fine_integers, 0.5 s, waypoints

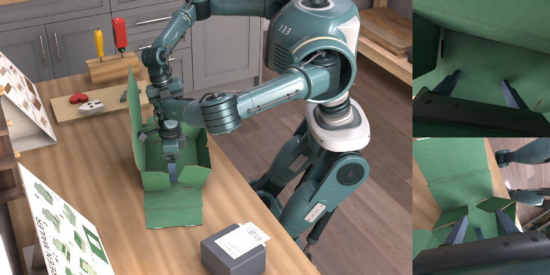R 444 -17 891, -23 13 -96, -97 -6 23, 65. L 453 145 815, 1 0 -100, 3 -100 0, 90. Base. Camera 377 1571 1877, -2 -83 -56, -100 4 -2
44430,-1707,89149,21980,-21081,-4012,6465,45327,14509,81484,31411,466,93,9006,0,0,0

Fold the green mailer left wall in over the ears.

45622,-712,87564,23330,-22505,-1426,2795,45208,14552,80400,31368,478,-16,9021,1,0,0
